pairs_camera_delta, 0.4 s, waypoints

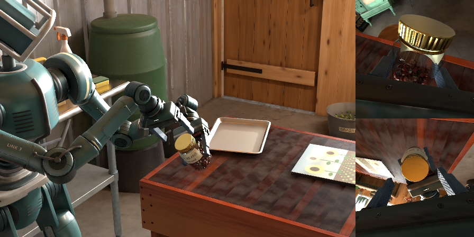R -3 47 1725, 54 58 62, -83 25 50, 90. L 56 123 1785, 13 81 -57, -84 39 37, 73. Camera 903, -3 -92 -39

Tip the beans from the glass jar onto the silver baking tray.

R: position x=+18 y=+24 z=+21 rotation rx=+0.0 ry=-0.3 rz=-0.9 | L: position x=+1 y=+0 z=+0 rotation rx=-0.2 ry=+0.1 rz=+0.2 grip=-10
